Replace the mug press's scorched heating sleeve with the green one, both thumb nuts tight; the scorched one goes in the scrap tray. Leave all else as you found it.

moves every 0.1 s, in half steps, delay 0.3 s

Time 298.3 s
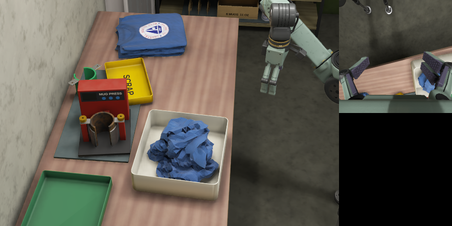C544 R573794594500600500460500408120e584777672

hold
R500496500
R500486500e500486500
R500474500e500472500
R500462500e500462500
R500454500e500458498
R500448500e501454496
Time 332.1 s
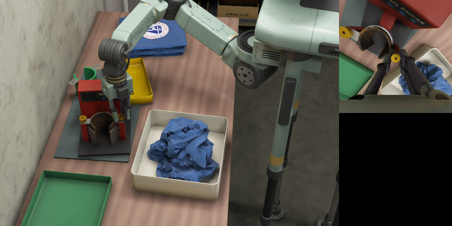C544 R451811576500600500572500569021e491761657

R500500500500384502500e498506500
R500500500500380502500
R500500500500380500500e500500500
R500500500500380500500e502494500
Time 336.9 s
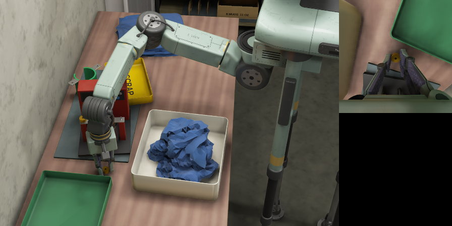C544 R439838544500600500403500474021e475766626

hold
hold
hold
hold
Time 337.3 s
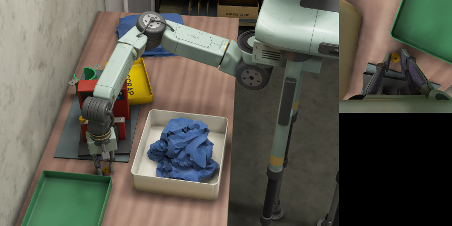C544 R439838544500600500403500474033e475766626

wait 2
R500488500
R500474500500502500500
R500460502500512500500
R498450504500526500500
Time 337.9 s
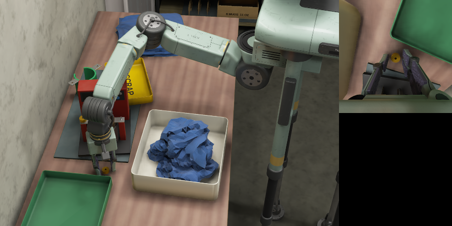C544 R439837544500600500403500474035e475766626

R496444506500548500500e506484504
R494438508500572500500e506486506
R491440515500588500500e502496508
R487442521500596500500e507486510
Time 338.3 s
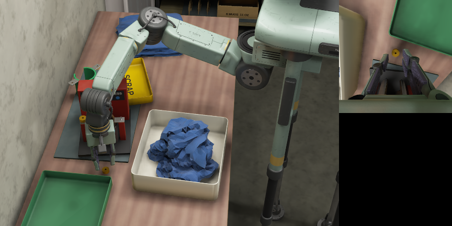C544 R439827545500600500400500494035e477761627

R484448527500600500500e511478511
R480450533500602500500e509488514
R476456539500602500500e511488517
R475466546500598498500
